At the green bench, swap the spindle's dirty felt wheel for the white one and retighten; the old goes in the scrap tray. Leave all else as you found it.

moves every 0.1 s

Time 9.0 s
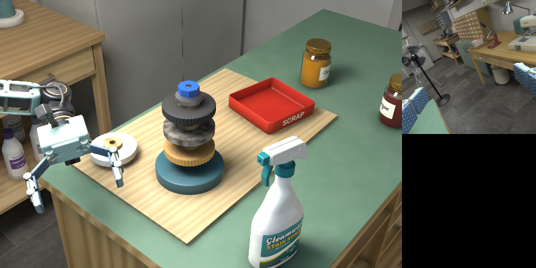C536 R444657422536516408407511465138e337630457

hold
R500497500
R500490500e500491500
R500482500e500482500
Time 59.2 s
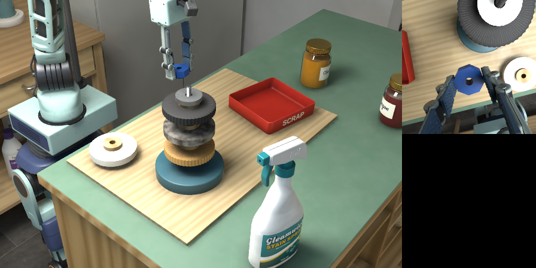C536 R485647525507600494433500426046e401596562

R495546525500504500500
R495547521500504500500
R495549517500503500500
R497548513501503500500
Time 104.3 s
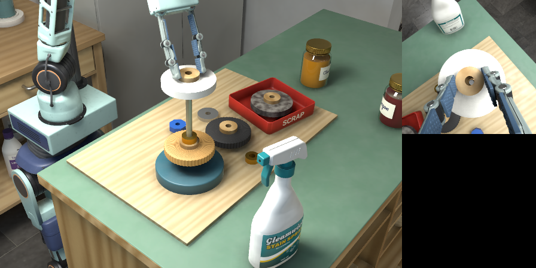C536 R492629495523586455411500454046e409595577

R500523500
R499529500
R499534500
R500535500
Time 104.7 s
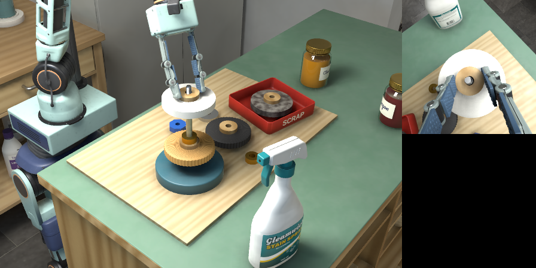C536 R492643495523586455411500455046e405594577

R500536500
R500534500
R500527500
R500520500
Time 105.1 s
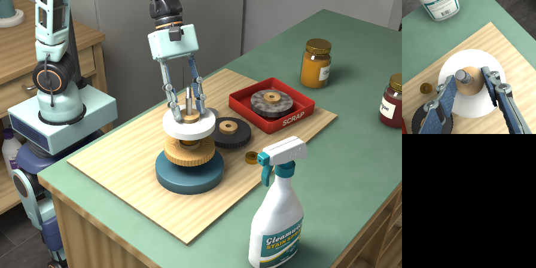C536 R492657495523586455411500455046e404594578

R500513500
R500510500501500500518
hold
hold
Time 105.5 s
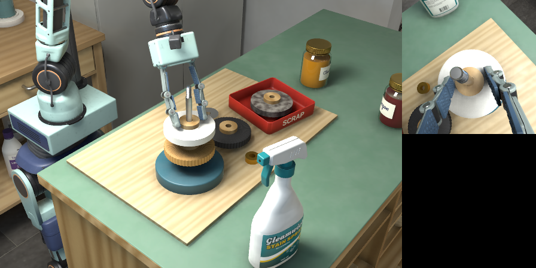C536 R492660495523587456411500455055e404594578

hold
hold
hold
R500493500
R500485500
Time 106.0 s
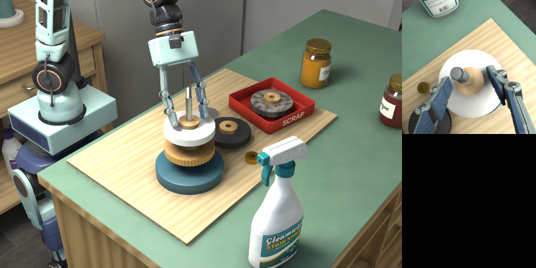C536 R492659495523587456411500455064e404594578

R499474501
R500465500
R500460500
R501459500
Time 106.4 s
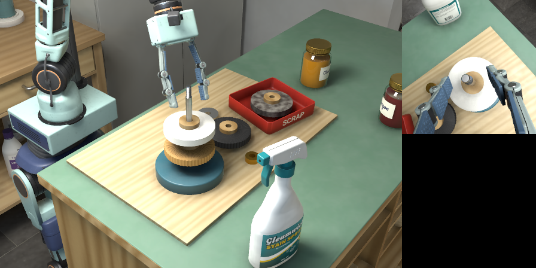C536 R492645495523587456411500455064e405594577

R505457501500499500500e514503501
R512459503499498500500
R528476508499497500500
R540496511500497500488
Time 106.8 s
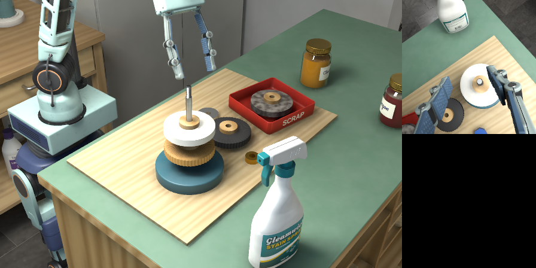C536 R497629497524586456412500452064e413596577

R543517511500496501500
R540530511500496500500
R534537510500496499500
R531541509500496499500
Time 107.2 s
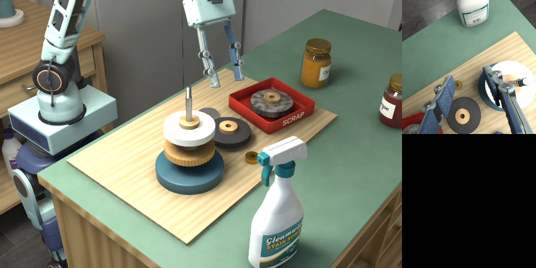C536 R515640502526587458415500447052e424600577

R527543508499496500500
R524545507500495500500
R520546506500495499500
R517548505500496499500e511506504
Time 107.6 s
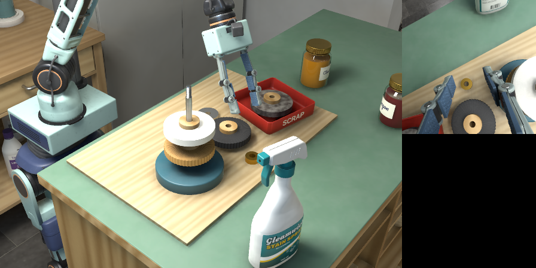C536 R526660505529587459419500442052e429602577

R514547505500496500500
R512548504500496500500
R507545501500497499500
R504539501500498499500
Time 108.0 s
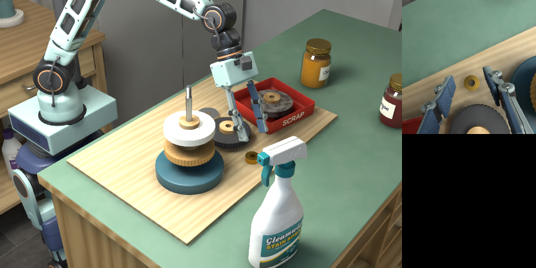C536 R531678506531587461422500438052e434605578

R502528501500498500500
R501518501
R500509500
hold
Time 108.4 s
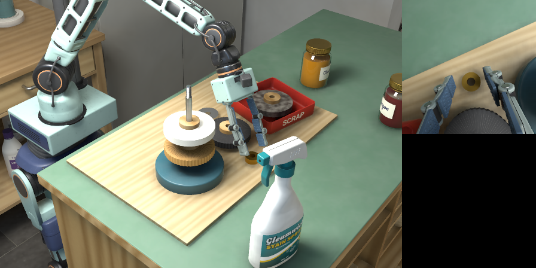C536 R531690507532587461423500436052e436606577

R500500500
hold
R500501500
R500504500
R500508500
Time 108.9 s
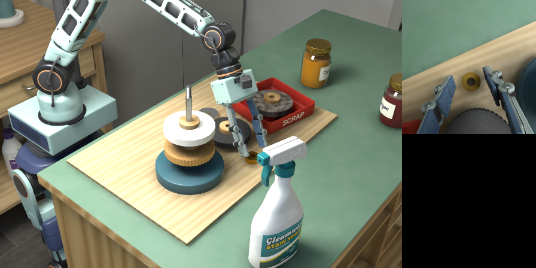C536 R531691507532587461423500436052e436606577

R500511500
R500511500
R500510500
R500508500
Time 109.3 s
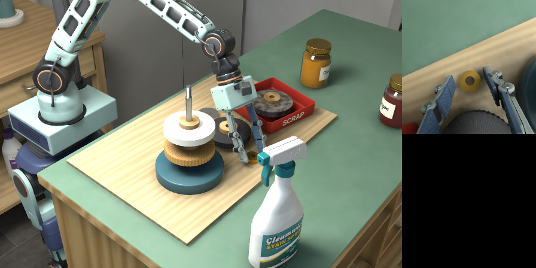C536 R531696507532587461423500436052e437607577

R500505500
hold
hold
R500500500500500500476
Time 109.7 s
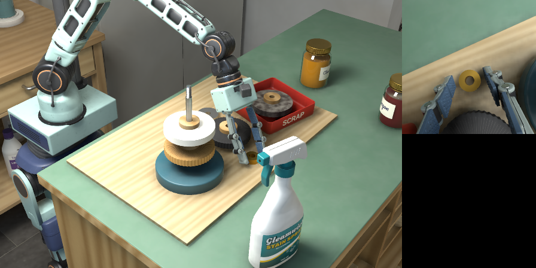C536 R531697507532587461423500436052e438607577

hold
hold
hold
hold
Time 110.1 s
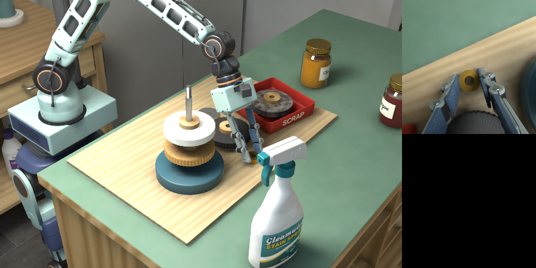C536 R531697507532587461423500436033e438608577

hold
R500499500500500500495
hold
hold
R500500500
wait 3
R499493500e499499503
R499484500e497497504
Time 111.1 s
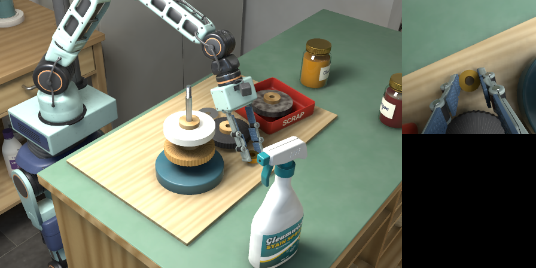C536 R531695506532587461423500436033e438607578

R498472500500501500500
R496464499500502500500
R492457498500503500500
R488452496500504500500
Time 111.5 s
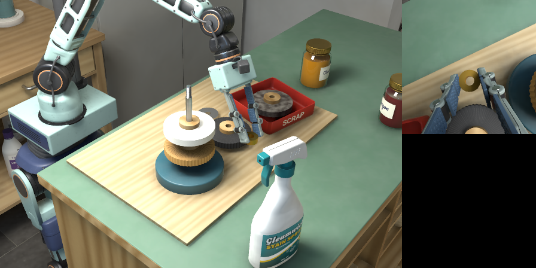C536 R529678506530587460421500439033e433604578

R485452495500504500500
R483454495500504500500
R480454494500504500500
R477455493500504500500
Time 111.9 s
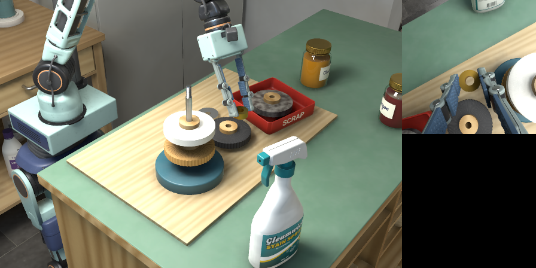C536 R521657504528587459417500444033e426601578

R475456492500504500500
R474458492500505500500e489496501
R472459492500505500500e490496501
R471462493500504501500
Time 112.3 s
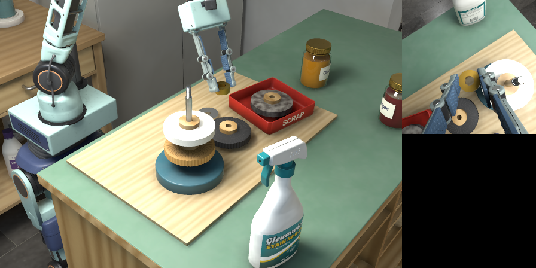C536 R509638500526587457414500449033e420598578

R467464490500504501500
R465469489500503500500
R467484490500503500500
R472500492
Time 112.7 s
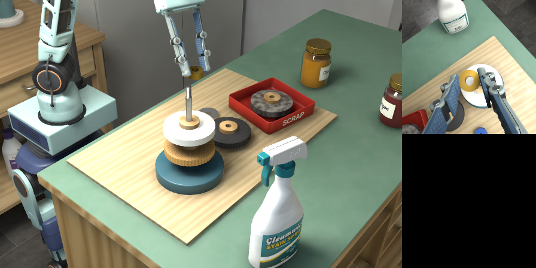C536 R495628496524587456412500453033e412596577

R485510496
R495512499500501501500
R501508500
R501503500
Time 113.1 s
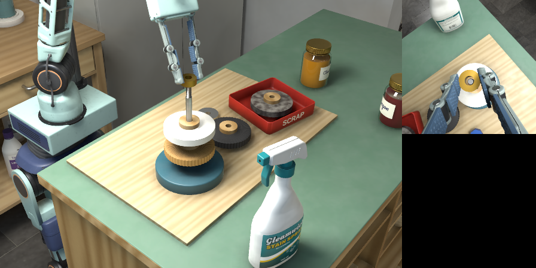C536 R492632495523587456411500454033e408595577

hold
hold
R500500500
R500503500
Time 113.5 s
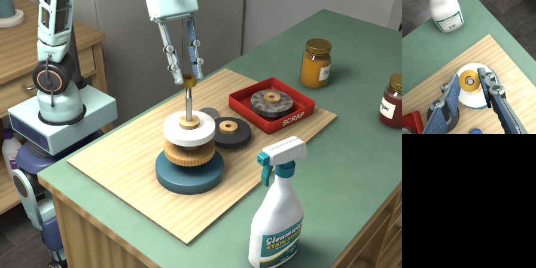C536 R492632495522587456411500454033e408595577

R500505501
R500505501
R500505500
R500505500
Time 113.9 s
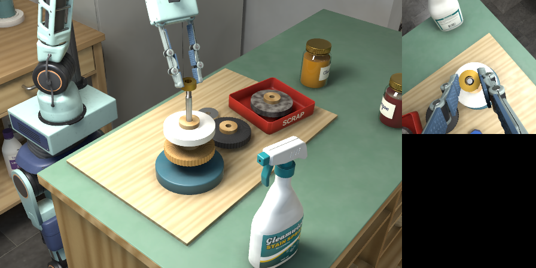C536 R492635495522587456411500454033e407595577

R500505500
hold
hold
hold
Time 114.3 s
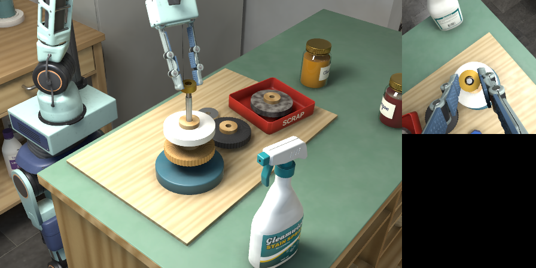C536 R492636495522587456411500454033e407595578

R500508500
R500518500
R500528500
R500535501
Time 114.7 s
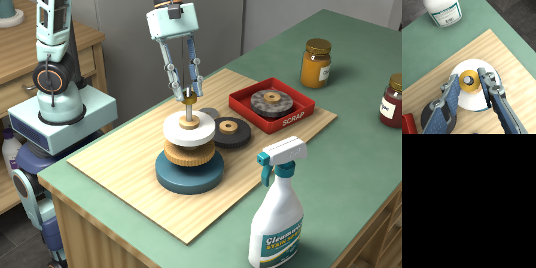C536 R492645495522587455411500454033e406594578

R500534501
R500527500
R500519500
R500513500500500500519
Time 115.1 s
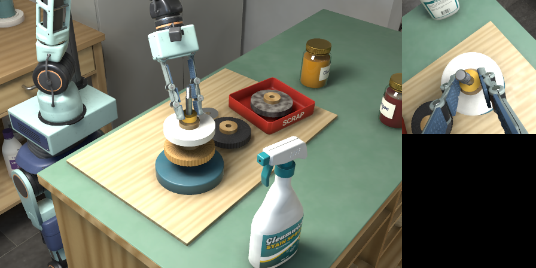C536 R492656495522587455411500454033e405594578

R500506500
hold
hold
hold
hold
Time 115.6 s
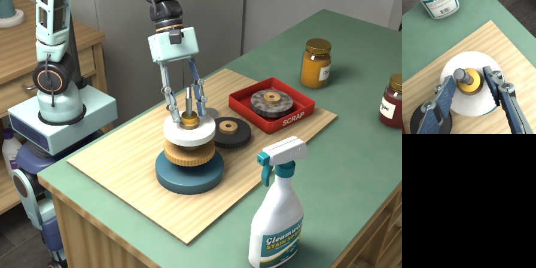C536 R492657495522587455411500454052e405594578

R500493500
R500484500
R499474500
R500466500
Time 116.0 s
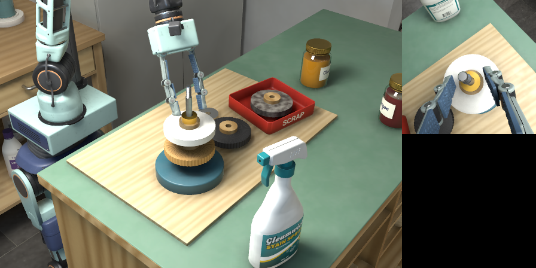C536 R492651495523587455411500454052e404594578

R500461500
R502460503500499500500
R510465513500497500500
R518472524500496500512
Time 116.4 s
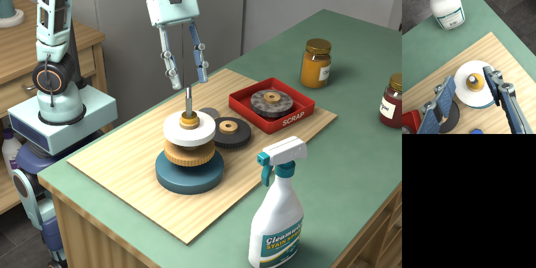C536 R493634497524587456412500452052e407595577

R525490533500495500500
R528508537500495500500
R527522536500495500500
R524530532500494500500
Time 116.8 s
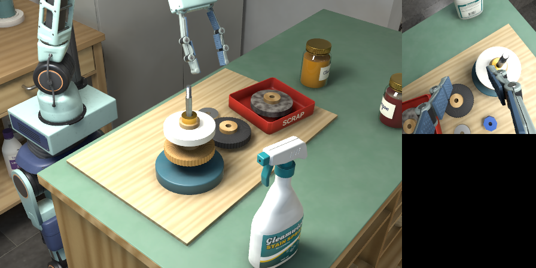C536 R504635513527587458416500446064e409595580

R521536528500493499500
R518540525500493499500
R515544522500493500500e501500507
R513546518500494500500
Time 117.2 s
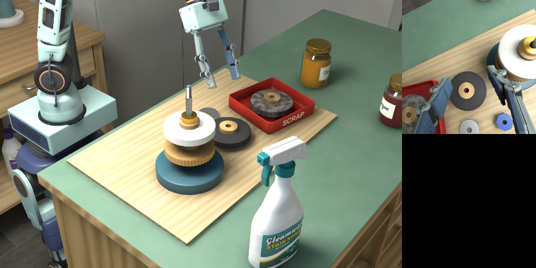C536 R513653524531586460422499438064e408595582

R511547514501494500500
R507547509501494500500
R504544506500495500500
R503538504500496499500
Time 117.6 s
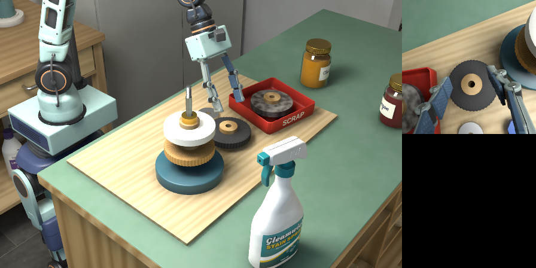C536 R516673529534587463427499432064e411595583

R501528503
R500519501500498500500
R500509500
R500503500
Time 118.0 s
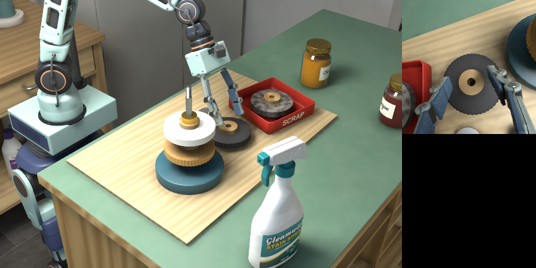C536 R517682529535586464429500429064e412596583

hold
hold
R500505500
R500512500
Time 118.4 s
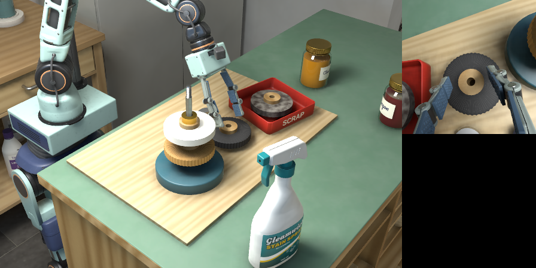C536 R516684529535586464429500429064e413596583

R500514500
R500512500
R500507500
hold
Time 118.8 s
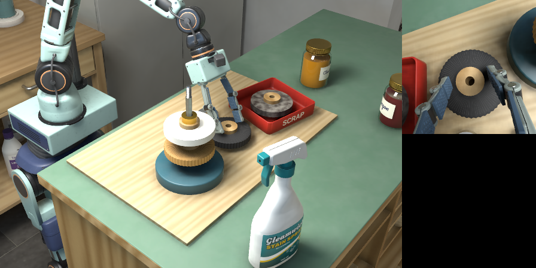C536 R517688529535586464429500429064e414596583

hold
R499500500501500500477
hold
hold
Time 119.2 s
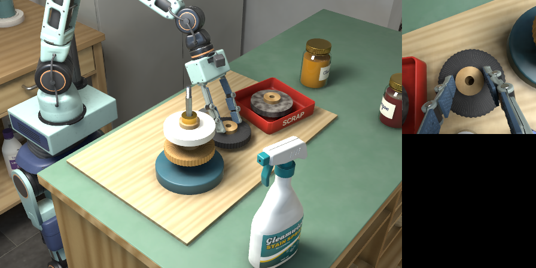C536 R516688529536587465429500429047e414596583

hold
hold
hold
R500500500500500500493
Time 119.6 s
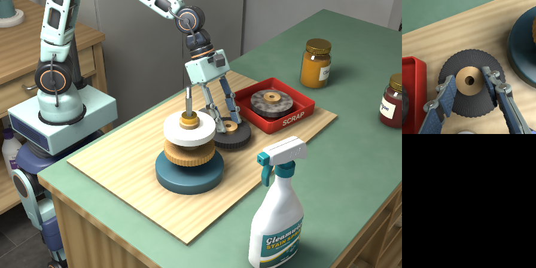C536 R516688529535587465429500429046e414596583

R500500500500500500504
hold
hold
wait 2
R500492500
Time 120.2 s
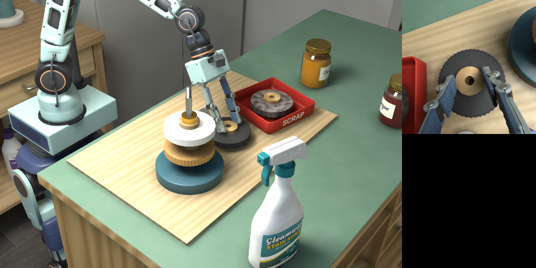C536 R516688529535587465429500429046e414596583

R500483500500501500500
R500471499500502500500
R499462499500503500500
R498454497500504500500
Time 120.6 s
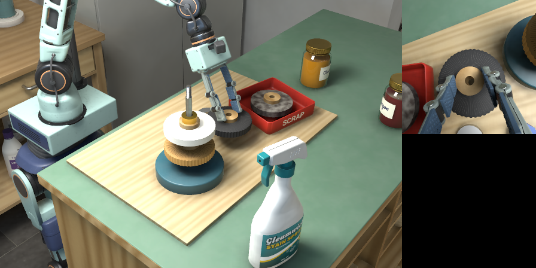C536 R516677529534587464427500431046e411595583

R496450495499505500500
R495449493499505500500
R494450492500505500500
R492450488500506500500
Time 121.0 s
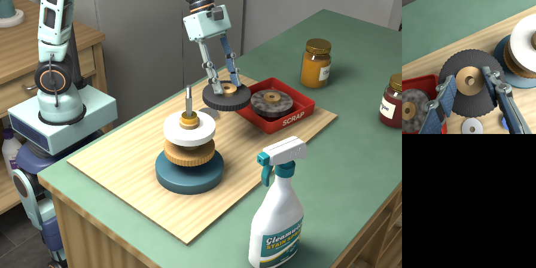C536 R514654526531587461422500437046e409595582

R490452485500506500500
R487454482500506499500
R484456479499506499500
R481459474499506500500e508502498
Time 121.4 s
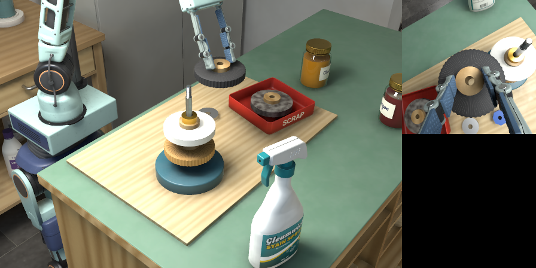C536 R508634518528587459417500444046e410595581

R478464470500506500500
R476472467500505500500
R473479463499505500500
R474491465499504500500
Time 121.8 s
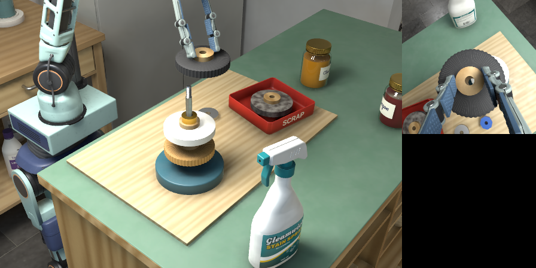C536 R498621504525587457413500451046e413596578

R478501470500504500500
R487508481
R495511492
R498507499
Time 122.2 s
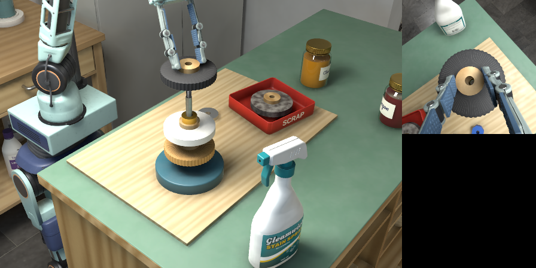C536 R492623495523587456411500454046e411596576

hold
hold
hold
hold
R500502500
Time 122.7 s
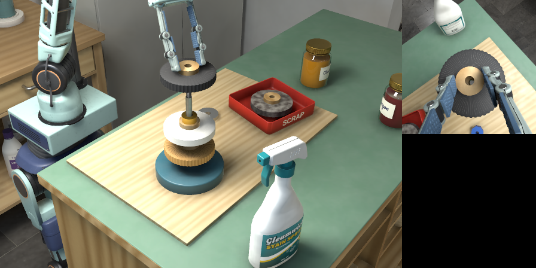C536 R491624495523587456411500454046e410596576

R501504500
R501505501
R500505501
R499505500
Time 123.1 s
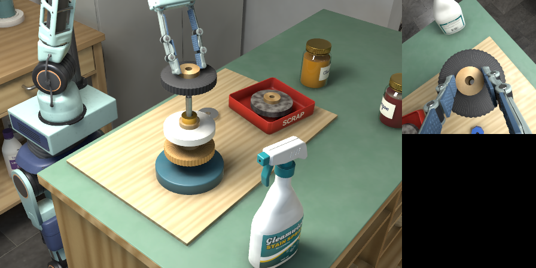C536 R492626495523587456411500454046e410595576

R500504500
R500502500
hold
hold
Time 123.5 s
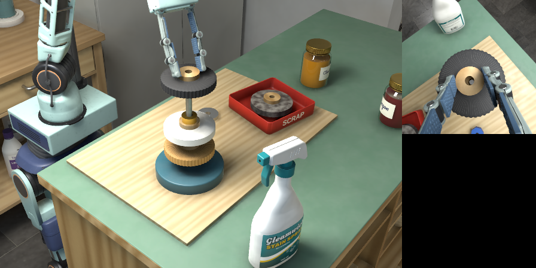C536 R492628495523587456411500454046e409595577

R500507500
R500515500
R500523500
R500529501
